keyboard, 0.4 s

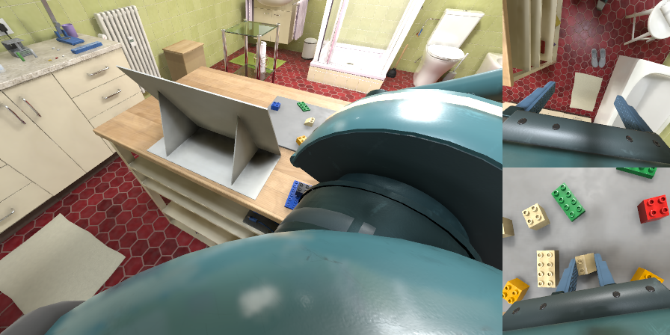R 320 439 468, 15 93 34, 92 0 -39, 31. L -592 146 134, 0 100 0, -46 0 -89, 110. Base. Head -48 49. Camera 463, 0 76 65, 100 0 0

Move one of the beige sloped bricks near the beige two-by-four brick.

R> r1 z14
